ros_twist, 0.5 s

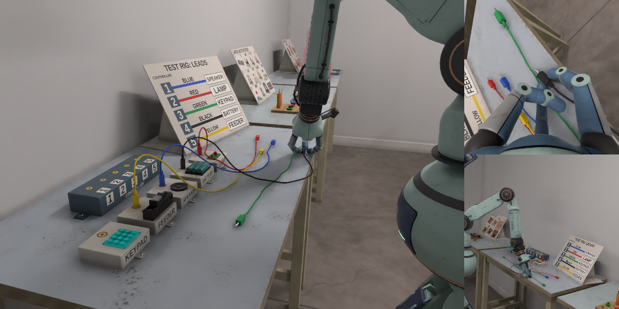R 314 -394 20, 12 -58 -81, -16 79 -59, 27, tips 0 28 102, 17 10 147, -16 9 147. Base. Camera 191 722 378, 29 -90 -33, -95 -31 0

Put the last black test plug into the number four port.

twist: {linear: {x: 0.000, y: 0.000, z: 0.002}, angular: {x: 0.00, y: 0.00, z: 0.00}}
gripper: {position: 0.003}
thumb: {thumb_x: 0.000, thumb_y: 0.000, thumb_z: 0.000}
index: {index_x: -0.040, index_y: -0.024, index_z: -0.015}
middle: {middle_x: 0.042, middle_y: -0.020, middle_z: -0.016}
cmd_vel: {linear: {x: 0.000, y: 0.000}, angular: {z: 0.000}}
